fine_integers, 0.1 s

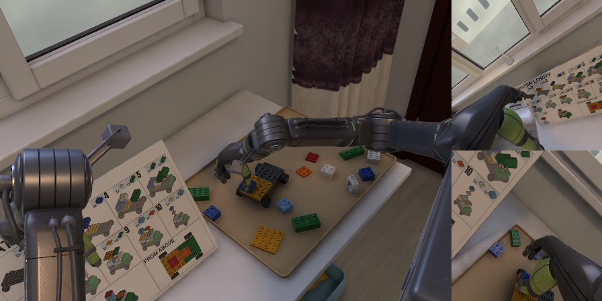R 530 -177 86, 0 1 -100, 100 -9 -1, 46, tips 15 16 124, 24 77 126, 6 77 125, -10 40 64, -21 39 58. L 532 248 366, 0 0 -100, -100 0 0, 96, tips 15 12 123, 21 -106 124, 4 -106 125, -13 -107 122, -28 -104 102. Base. Camera 116 385 835, 45 -59 -67, -84 -53 -9
53001,-17694,8647,-23125,-21146,-18,4569,1476,1624,12438,2376,7666,12562,619,7720,12484,-965,4050,6381,-2128,3901,5791,53222,24825,36607,22213,-22196,-21,9600,1509,1200,12308,2108,-10564,12424,400,-10618,12530,-1252,-10691,12153,-2812,-10436,10222,0,0,0

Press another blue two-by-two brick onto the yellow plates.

54828,-14038,7455,-23938,-20183,28,4570,1483,1570,12435,2377,7716,12558,611,7765,12482,-966,4054,6490,-2144,3928,5949,53279,24916,36545,22212,-22198,-8,9600,1509,1200,12309,2108,-10564,12424,400,-10618,12530,-1252,-10691,12153,-2812,-10436,10222,11,2,4
